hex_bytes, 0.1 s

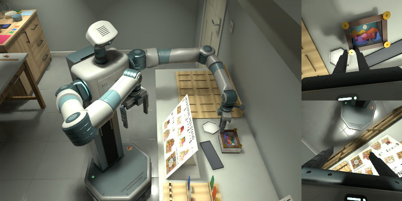R -98 890 861, 0 100 0, 71 0 71, 128. L 414 1145 1008, 0 100 0, -11 0 -99, 29. Base. Camera 1227, -2 67 75, 100 3 0

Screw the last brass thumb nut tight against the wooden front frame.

8008008008008008000007FF7FE7FB7F67FE54BC66800800800
